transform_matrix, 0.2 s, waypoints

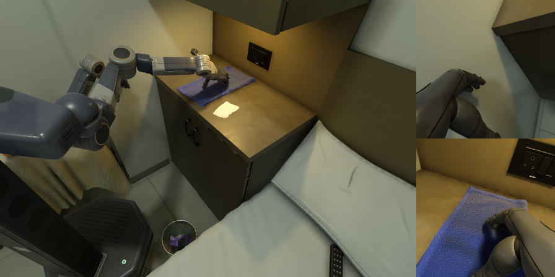R 653 -515 822, 37 23 -90, 67 -74 9, 96, tips 15 -11 123, 21 101 126, 4 104 125, -13 105 122, -28 102 104. L 529 -74 800, 0 0 -100, -100 0 0, 96, tips 15 12 123, 21 -106 124, 4 -106 125, -13 -107 122, -28 -104 102. Camera -321 -631 1417, 69 10 -72, 14 -99 0
right matrix: 0.644 0.671 0.367 0.653 0.636 -0.737 0.229 -0.515 0.424 0.086 -0.901 0.822; gripper: 0.096; thumb: 0.015 -0.011 0.123; index: 0.021 0.101 0.126; middle: 0.004 0.104 0.125; ring: -0.013 0.105 0.122; little: -0.028 0.102 0.104
left matrix: 0.002 -1.000 0.004 0.529 -1.000 -0.002 -0.001 -0.074 0.001 -0.004 -1.000 0.800; gripper: 0.096; thumb: 0.015 0.012 0.123; index: 0.021 -0.106 0.124; middle: 0.004 -0.106 0.125; ring: -0.013 -0.107 0.122; little: -0.028 -0.104 0.102

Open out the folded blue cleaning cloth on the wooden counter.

right matrix: 0.651 0.663 0.370 0.676 0.632 -0.743 0.220 -0.486 0.421 0.091 -0.903 0.821; index: 0.021 0.104 0.124; ring: -0.013 0.104 0.122; little: -0.028 0.102 0.103
left matrix: 0.002 -1.000 0.003 0.530 -1.000 -0.002 -0.001 -0.074 0.001 -0.003 -1.000 0.799; little: -0.028 -0.105 0.102
